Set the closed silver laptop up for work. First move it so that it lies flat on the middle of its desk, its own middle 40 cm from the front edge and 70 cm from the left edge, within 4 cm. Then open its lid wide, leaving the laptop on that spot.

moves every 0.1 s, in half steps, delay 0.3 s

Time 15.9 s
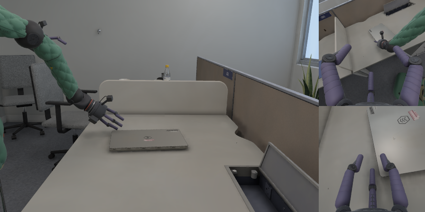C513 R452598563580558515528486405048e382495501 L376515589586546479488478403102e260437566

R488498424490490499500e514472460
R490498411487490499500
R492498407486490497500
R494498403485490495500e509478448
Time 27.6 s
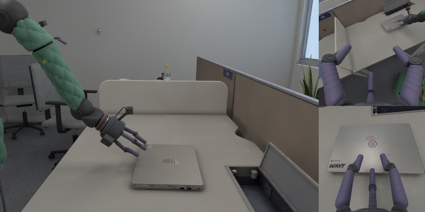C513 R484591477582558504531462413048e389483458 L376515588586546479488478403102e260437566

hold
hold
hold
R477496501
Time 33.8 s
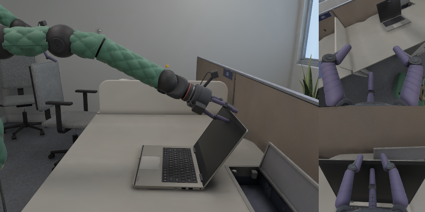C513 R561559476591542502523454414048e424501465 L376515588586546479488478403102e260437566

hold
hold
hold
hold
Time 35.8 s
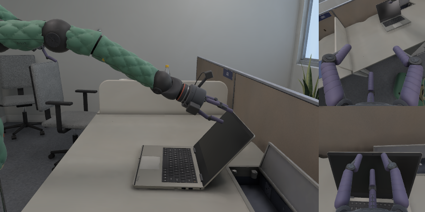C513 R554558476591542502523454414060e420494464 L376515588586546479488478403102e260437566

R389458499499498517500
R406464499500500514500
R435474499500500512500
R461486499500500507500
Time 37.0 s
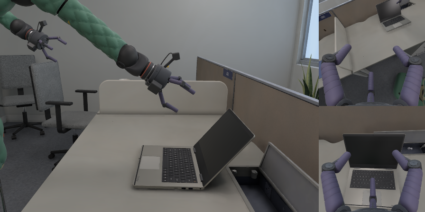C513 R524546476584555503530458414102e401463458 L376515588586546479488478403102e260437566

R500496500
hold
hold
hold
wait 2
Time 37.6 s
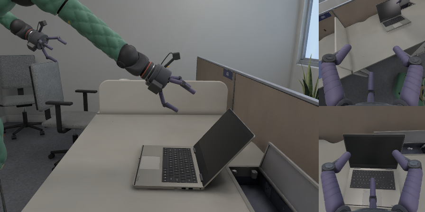C513 R524546476584555503530458414102e402464458 L376515588586546479488478403102e260437566

hold
hold
hold
hold
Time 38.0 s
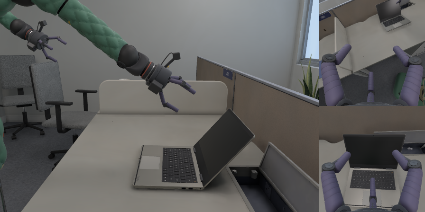C513 R524546476584555503530458414102e402464458 L376515588586546479488478403102e260437566

hold
hold
hold
hold
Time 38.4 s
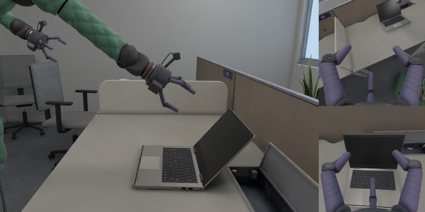C513 R524546476584555503530458414102e402464458 L376515588586546479488478403102e260437566

done
